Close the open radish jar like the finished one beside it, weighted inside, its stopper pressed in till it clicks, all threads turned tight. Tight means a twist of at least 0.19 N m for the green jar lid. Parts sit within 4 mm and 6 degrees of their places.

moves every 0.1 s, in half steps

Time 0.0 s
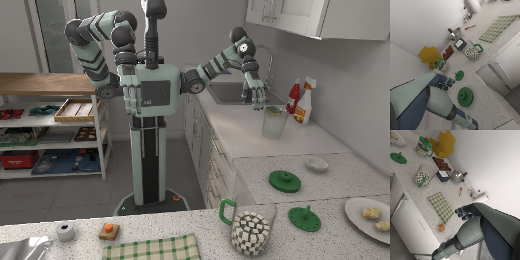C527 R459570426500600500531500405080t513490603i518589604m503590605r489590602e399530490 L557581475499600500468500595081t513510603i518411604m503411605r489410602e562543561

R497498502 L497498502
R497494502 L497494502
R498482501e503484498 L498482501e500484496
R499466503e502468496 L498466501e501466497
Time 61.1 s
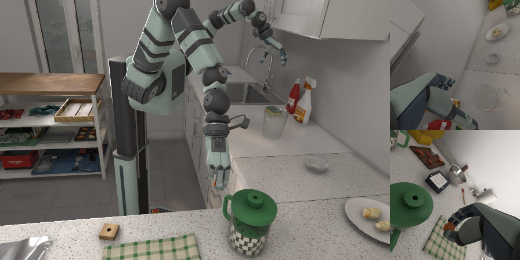C527 R523599376499600500507500400015t513526605i520553605m505554605r492536547e485501437 L595556545500600499405500532081t513510603i518411604m503411605r489410602e530519602

R598486498502470499500
R595492497502470499500
R583498497499472498500
R566502499499478498500
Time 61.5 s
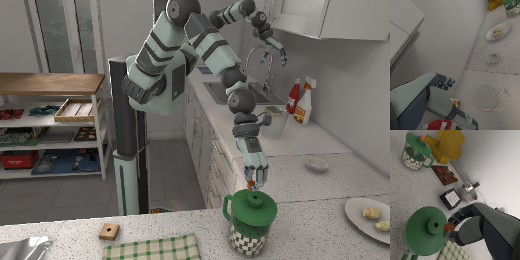C527 R543598375500600500528500404015t513526605i520553605m505554605r492536547e492505436 L595556545500600499405500532081t513510603i518411604m503411605r489410602e530519602

R542502499500486500500
R519502500
R503500501501498497500
hold
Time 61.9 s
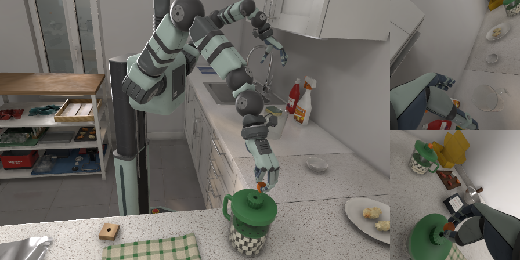C527 R547598375500600500532500405015t513526605i520553605m505554605r492536547e494507435 L595556545500600499405500532081t513510603i518411604m503411605r489410602e530519602

hold
hold
hold
R496500498
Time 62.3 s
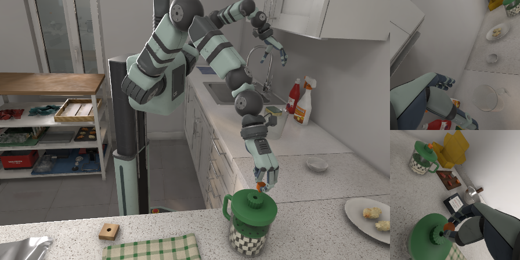C527 R547598375500600500532500405015t513526605i520553605m505554605r492536547e494507434 L595556545500600499405500532081t513510603i518411604m503411605r489410602e530519602

hold
hold
R497498499
hold
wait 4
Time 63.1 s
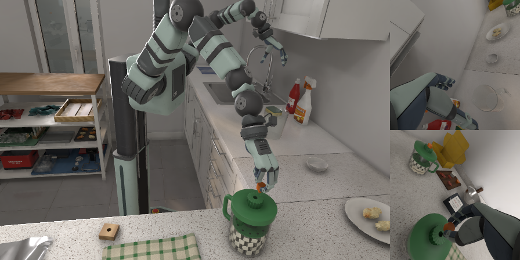C527 R547598375500600500532500405015t513526605i520553605m505554605r492536547e494507434 L595556545500600499405500532081t513510603i518411604m503411605r489410602e530519602

R490512499
R485524498
R487526499
R493524500
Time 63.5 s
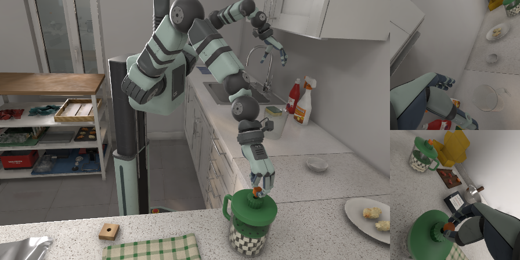C527 R545602374500600500532500405015t513526605i520553605m505554605r492536547e495508433 L595556545500600499405500532081t513510603i518411604m503411605r489410602e530519602

R496520500
R497520502t502512496
R497520499501500502500
hold
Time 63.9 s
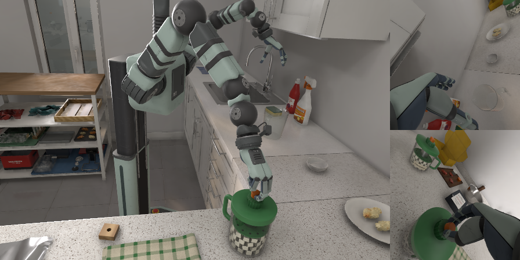C527 R545605375500600500532500405015t514526604i520552605m505554605r492536547e496510432 L595556546500600499405500532081t513510603i518411604m503411605r489410602e530519602

hold
hold
R496496500t500510498i500497499m500497499
R496494500t500503500i500499500m500499500
